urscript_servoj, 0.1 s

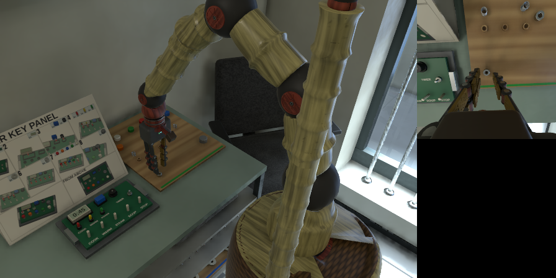R joints -4 14 35 96 0 35 4, 553 37 64, -1 0 -100, 0 -100 0, 30. Torso joints 178. Base. Camera -213 612 946, 53 -57 -63, -72 -70 2
servoj([-0.0670, 0.2500, 0.6104, 1.6760, 0.0043, 0.6075, 0.0619])
rq_move(197)
set_torso([0.178])
set_base([0.000, 0.000, 0.0000])

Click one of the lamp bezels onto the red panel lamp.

servoj([-0.0678, 0.2638, 0.6186, 1.6706, 0.0040, 0.5911, 0.0630])
